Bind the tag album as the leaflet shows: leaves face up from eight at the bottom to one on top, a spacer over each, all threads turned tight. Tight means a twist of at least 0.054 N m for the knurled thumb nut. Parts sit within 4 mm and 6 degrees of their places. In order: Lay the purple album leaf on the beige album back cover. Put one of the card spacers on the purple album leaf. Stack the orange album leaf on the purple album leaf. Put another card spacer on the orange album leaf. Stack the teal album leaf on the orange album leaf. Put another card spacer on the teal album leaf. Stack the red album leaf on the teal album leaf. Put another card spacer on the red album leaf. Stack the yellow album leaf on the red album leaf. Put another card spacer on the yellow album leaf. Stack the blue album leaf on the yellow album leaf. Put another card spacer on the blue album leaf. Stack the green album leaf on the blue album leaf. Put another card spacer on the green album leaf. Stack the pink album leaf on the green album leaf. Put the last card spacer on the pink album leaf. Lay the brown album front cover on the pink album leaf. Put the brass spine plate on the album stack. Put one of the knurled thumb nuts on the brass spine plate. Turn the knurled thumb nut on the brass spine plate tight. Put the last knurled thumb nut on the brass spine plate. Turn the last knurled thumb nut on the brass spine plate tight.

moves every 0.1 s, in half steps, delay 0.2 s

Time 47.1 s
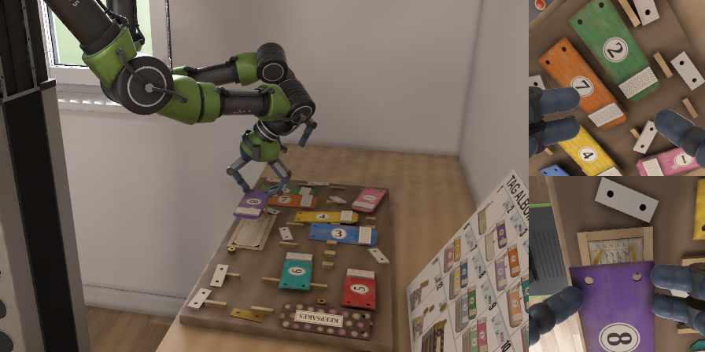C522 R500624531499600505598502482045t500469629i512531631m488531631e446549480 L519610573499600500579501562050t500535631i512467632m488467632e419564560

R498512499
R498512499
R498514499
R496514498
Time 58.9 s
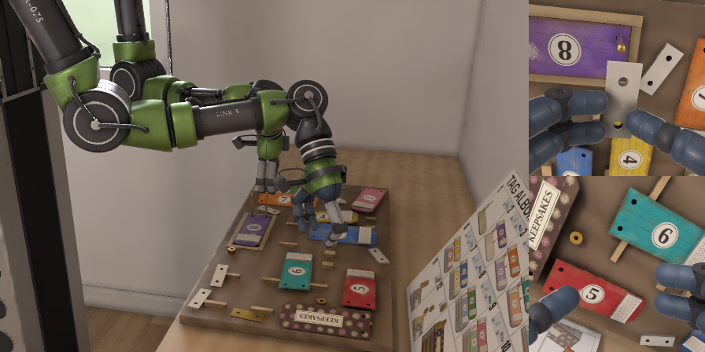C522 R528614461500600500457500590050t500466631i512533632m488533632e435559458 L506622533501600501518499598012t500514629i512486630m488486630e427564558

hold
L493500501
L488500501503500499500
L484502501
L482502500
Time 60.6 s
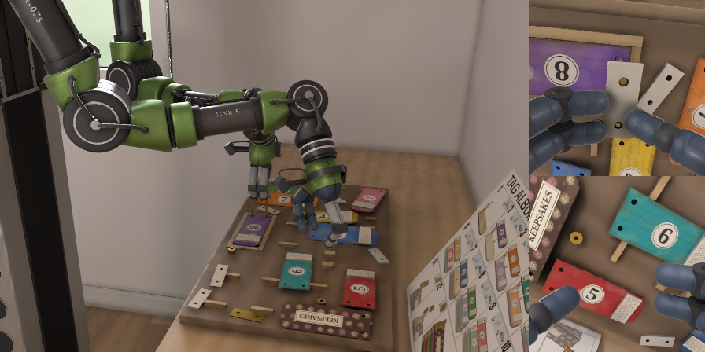C522 R528614461500600500457500590050t500466631i512533632m488533632e435558458 L501626533501600504518496598011t500514629i512486630m488486630e425565560

L498514499
L498514499
L499516502t500495498i500506498m500506498
L499516502t500501503i500502501m500502501
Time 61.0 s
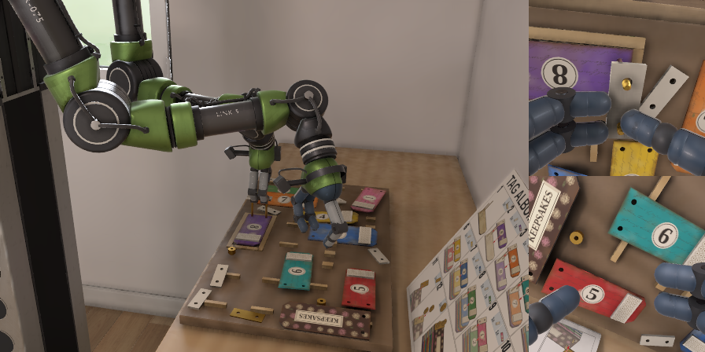C522 R528614461500600500457500590050t500466631i512533632m488533632e435558458 L501628533501600504518496598000t500507624i512491628m488491628e425565559

L499516502t500507507i500497504m500497504
L497498501t500509508i500496504m500496504
L499498502t500511509i500496504m500496504
Lt500513510i500498501m500498501
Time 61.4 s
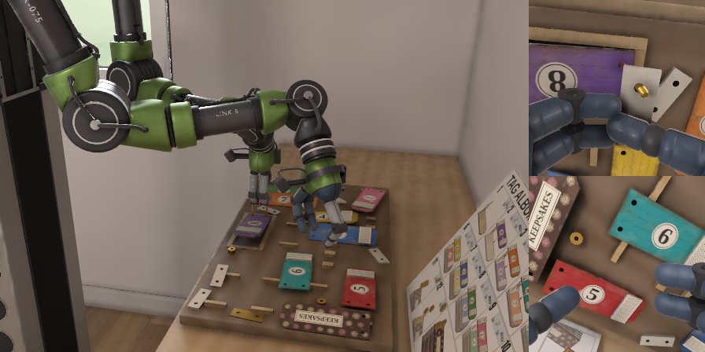C522 R527614460500600500457500590050t500466631i512533632m488533632e435558458 L501630533501600504518496598000t500502622i512494628m488494628e425564559

Lt500513510
Lt500513509
Lt500514509
hold
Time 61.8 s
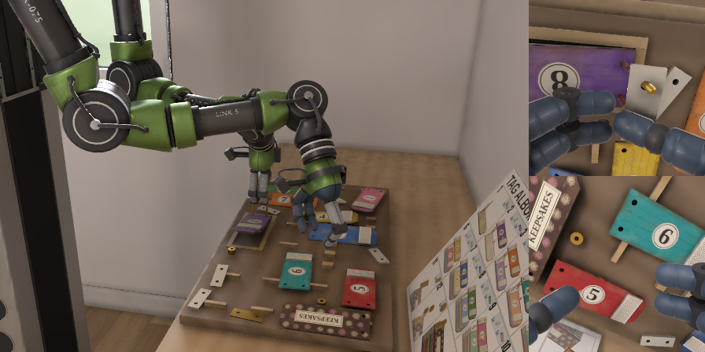C522 R528614460500600501457500590050t500466631i512533632m488533632e436558458 L501629532501600504518496598000t500507626i512490631m488490631e425564559

Lt500513508
Lt500512508
hold
Lt500511508
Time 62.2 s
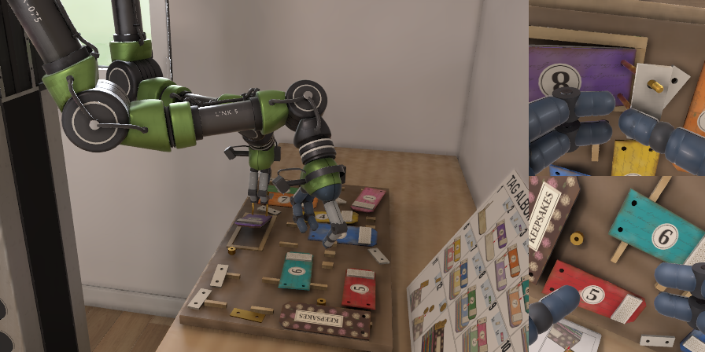C522 R527614460500600501457500590050t500466631i512533632m488533632e436558458 L501628532501600504518496598004t500511628i512490631m488490631e425564559

hold
hold
L497516501
L498516499
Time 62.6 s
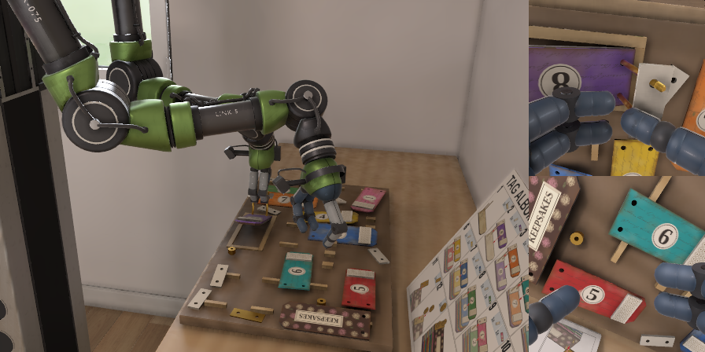C522 R527614460500600501457500590050t500466631i512533632m488533632e436558458 L501628532501600504518495598005t500512629i512490631m488490631e425564559

L497516496t500510507
L497514494
L497514492t500509508
L496514491
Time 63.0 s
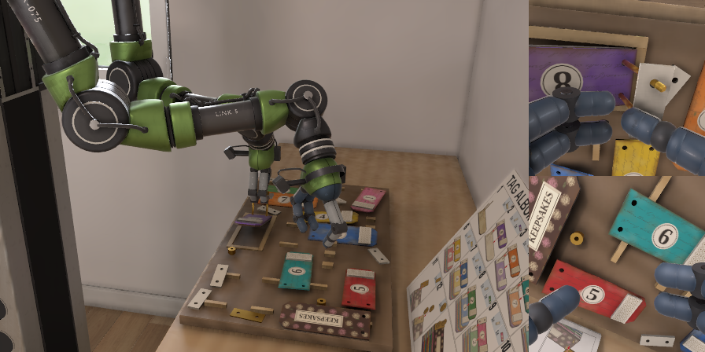C522 R527614460500600501457500590050t500466631i512533632m488533632e436558458 L501628532501600505518495598005t500512630i512490631m488490631e426564559

L497514489t500509507
L497514489
L496512491
L497510492
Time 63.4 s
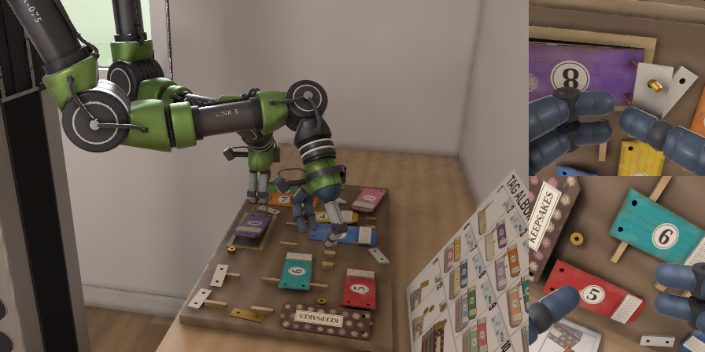C522 R527614460500600501457500590050t500466631i512533632m488533632e436558458 L501628530501600504518495598003t500510630i512490631m488490631e426565558

L497510494t500510506
L498510495t500510505
L497508496
L497508496t500508504
